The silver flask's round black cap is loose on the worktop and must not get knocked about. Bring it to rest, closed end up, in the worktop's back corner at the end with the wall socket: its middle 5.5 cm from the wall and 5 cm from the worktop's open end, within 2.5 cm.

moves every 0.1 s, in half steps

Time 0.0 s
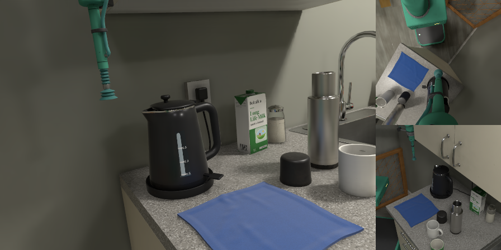C513 R464514371500600500405500530040e452443276

R502498500
R504504491
R510510479
R523520462
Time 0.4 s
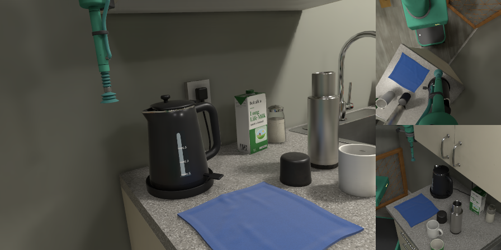C513 R465516368500600500405500530040e452443274

R537532445
R553542442
R567546451502500498500
R578550473
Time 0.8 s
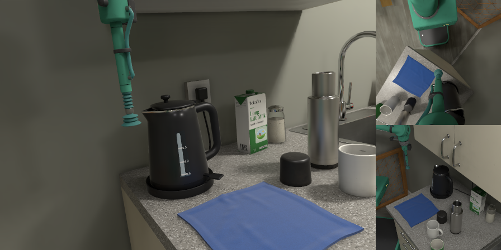C513 R477526357500600501405500530040e451444264

R589548493502500498500
R593546513502500498500
R591540525501500496500
R590538536503500495500
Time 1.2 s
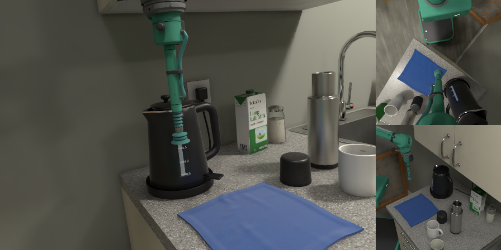C513 R497536360501600502404500530040e454444272

R587534545503500495500
R586532549503500495500
R585530551503500495500
R585528553505500495500
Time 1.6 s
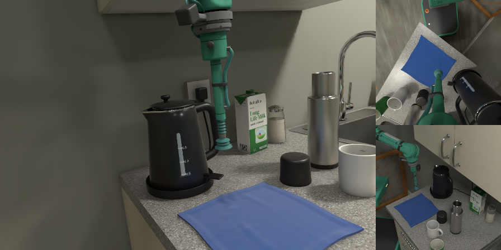C513 R514542370502600503404501530040e463447287

R584526558
R583526560503500495500
R581526560505500495500
R579522561
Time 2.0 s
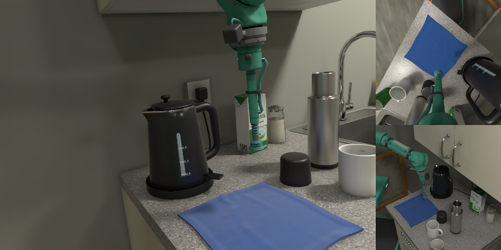C513 R532548383504600505405502530040e475453301

R579520563
R575522564
R572520560503500497500
R567516555
